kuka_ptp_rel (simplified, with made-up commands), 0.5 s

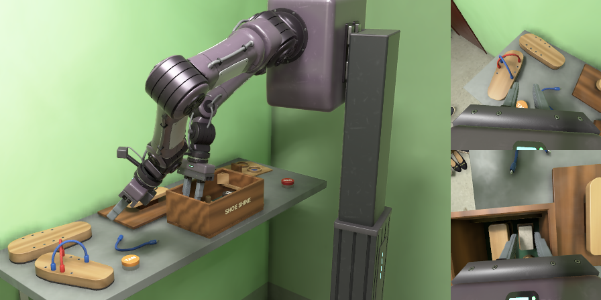R joints 66 18 -107 86 -48 -18 -107, 406 32 69, 5 26 -97, 98 -19 0, 36. L joints 41 80 -92 119 3 -52 -77, 434 349 151, 63 21 -75, 32 -95 0, 29. Torso joints 890. Base. Camera -423 1340 729, 45 -84 -31, -88 -48 0

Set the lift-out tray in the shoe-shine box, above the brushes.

R: PTP_REL {A1 5.37, A2 13.80, A3 6.13, A4 17.58, A5 -6.27, A6 -2.96, A7 13.02}
L: PTP_REL {A1 0.01, A2 -0.02, A3 0.02, A4 0.07, A5 -0.04, A6 -0.11, A7 0.00}
